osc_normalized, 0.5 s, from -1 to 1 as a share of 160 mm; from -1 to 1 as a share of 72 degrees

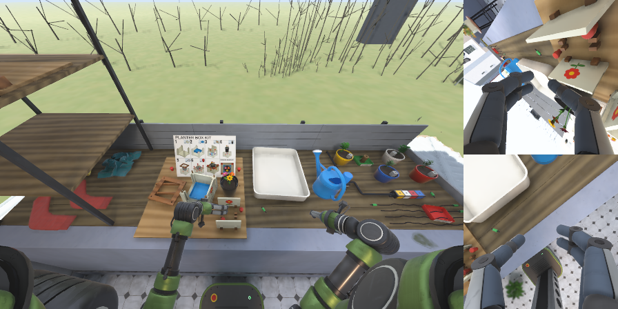R 371 -390 255, 37 -18 -91, -55 -83 -6, 50, tips 0 -34 145, 12 33 146, -12 33 146. L 466 42 175, 26 -78 -57, 54 61 -58, 22, tips 0 20 145, 12 -19 147, -12 -19 147. Base. Head 0 46. Camera 113 -1 928, 70 0 -72, 0 -100 0

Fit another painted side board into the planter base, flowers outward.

[0.000, 0.000, 0.000, 0.000, 0.000, 0.000, 0.21, 0.000, 0.000, 0.000, 0.000, 0.000, 0.000, 0.000, 0.000, 0.000, -0.152, -0.096, -0.125, 0.326, -0.198, -0.459, 0.65, 0.000, 0.000, 0.000, 0.000, 0.000, 0.000, 0.000, 0.000, 0.000, 0.000, 0.000, 0.000, 0.000, 0.000]
